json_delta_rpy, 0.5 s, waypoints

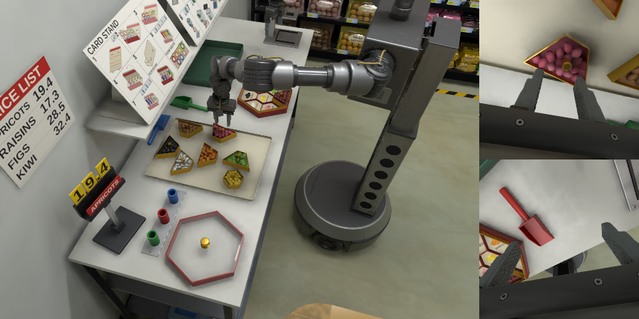R 589 -241 204, 0 0 -100, -17 -98 0, 110. L 588 349 88, -1 0 -100, 99 17 -1, 42. Base. Camera 69 1313 1186, 26 -57 -78, -91 -41 -1

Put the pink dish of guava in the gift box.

{"right": {"position": {"x": 0.0, "y": 0.0, "z": -0.1}}, "left": {"position": {"x": 7.0, "y": 12.6, "z": -34.7}, "rotation": {"roll": 0.2, "pitch": -0.2, "yaw": 0.0}}}
